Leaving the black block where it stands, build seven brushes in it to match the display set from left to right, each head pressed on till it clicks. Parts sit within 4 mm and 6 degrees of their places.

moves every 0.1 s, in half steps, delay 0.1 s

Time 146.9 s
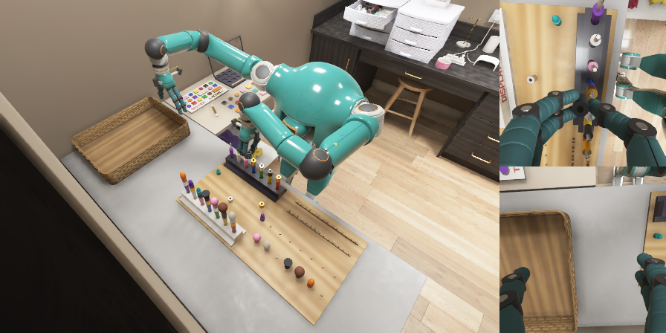C550 R411671484500600500575500433126t500425646i512574647m488574647e441635549 L493690434497600499566502575009t500514645i512488646m488488647e542644375

L483528536
L494522513
L499508504
L500500500502500501500
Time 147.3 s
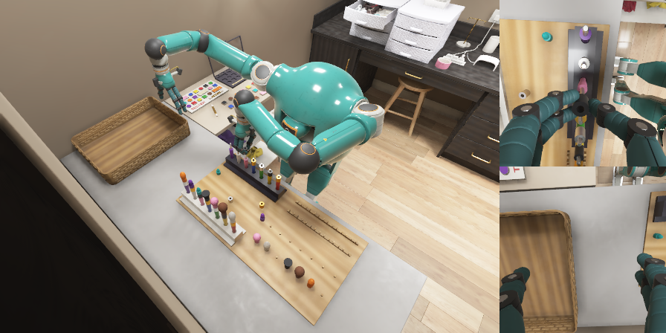C550 R411671484500600500575500433126t500425646i512574647m488574647e441635549 L489695441498600499567502574009t500514645i512488646m488488647e535646382

hold
hold
L500506500499500502500
L500510500496500502500
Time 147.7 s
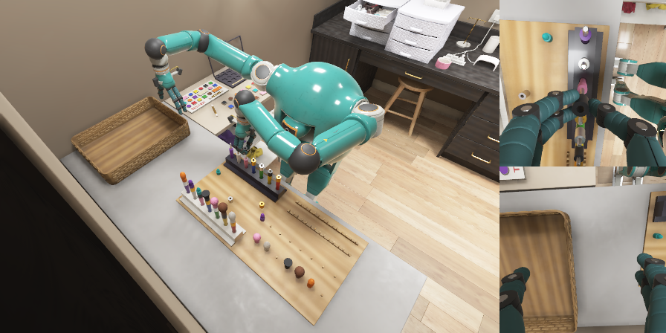C550 R411671484500600500575500433126t500425646i512574647m488574647e441635549 L489695441497600500567502574009t500514645i512488646m488488647e535646382

L500510500
L500510500
L501512498
L501512498
